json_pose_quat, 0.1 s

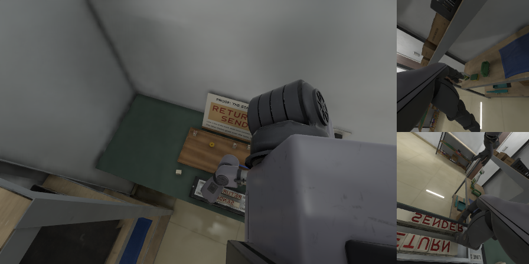R 110 -136 858, 0 3 -100, 50 87 3, 12, tips 15 27 124, 22 63 125, 5 45 63, -12 43 56, -28 40 51. L 276 281 933, -1 34 -94, -92 -37 -12, 96, tips 15 12 123, 26 -105 124, 5 -106 125, -16 -106 122, -40 -102 103. Base. Head -83 66. Camera 167 -59 1751, 5 -40 -91, -99 -12 0
{"right": {"position": [0.110, -0.136, 0.858], "rotation": [0.001, -0.259, -0.966, -0.014], "gripper": 0.012, "thumb": [0.015, 0.027, 0.124], "index": [0.022, 0.063, 0.125], "middle": [0.005, 0.045, 0.063], "ring": [-0.012, 0.043, 0.056], "little": [-0.028, 0.040, 0.051]}, "left": {"position": [0.276, 0.281, 0.933], "rotation": [0.141, -0.821, 0.544, 0.098], "gripper": 0.096, "thumb": [0.015, 0.012, 0.123], "index": [0.026, -0.105, 0.124], "middle": [0.005, -0.106, 0.125], "ring": [-0.016, -0.106, 0.122], "little": [-0.040, -0.102, 0.103]}, "base": [0.000, 0.000, 0.000], "head": [-1.449, 1.151]}

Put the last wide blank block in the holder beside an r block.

{"right": {"position": [0.116, -0.140, 0.872], "rotation": [0.001, -0.255, -0.967, -0.014], "gripper": 0.017, "thumb": [0.015, 0.024, 0.124], "index": [0.023, 0.067, 0.125], "middle": [0.005, 0.043, 0.070], "ring": [-0.012, 0.040, 0.062], "little": [-0.028, 0.039, 0.055]}}
